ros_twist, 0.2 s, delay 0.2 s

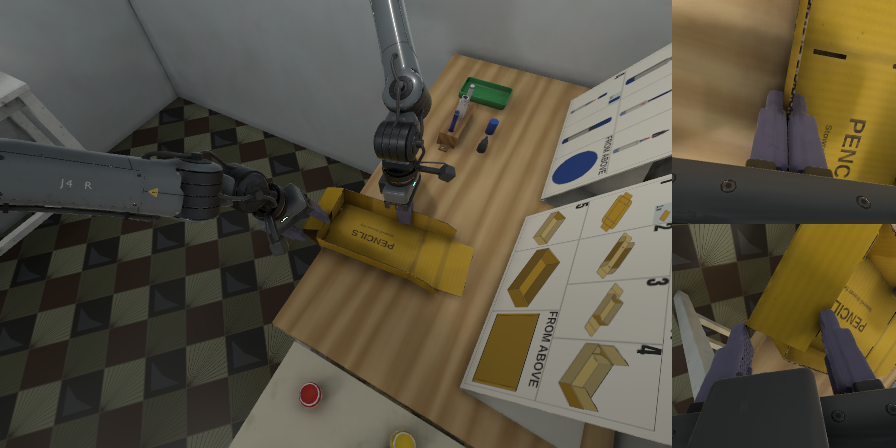R 279 -166 861, 29 40 -87, 53 69 49, 57. L 441 -24 829, 25 -1 -97, 9 -100 4, 5. Base. Camera 530 -448 1445, -30 45 -84, 86 50 -4

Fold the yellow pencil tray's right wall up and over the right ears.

right_twist: {linear: {x: 0.000, y: 0.000, z: 0.000}, angular: {x: 0.00, y: 0.00, z: 0.00}}
right_gripper: {position: 0.057}
left_twist: {linear: {x: 0.000, y: 0.000, z: 0.000}, angular: {x: 0.00, y: 0.00, z: 0.00}}
left_gripper: {position: 0.000}
cmd_vel: {linear: {x: 0.000, y: 0.000}, angular: {z: 0.00}}
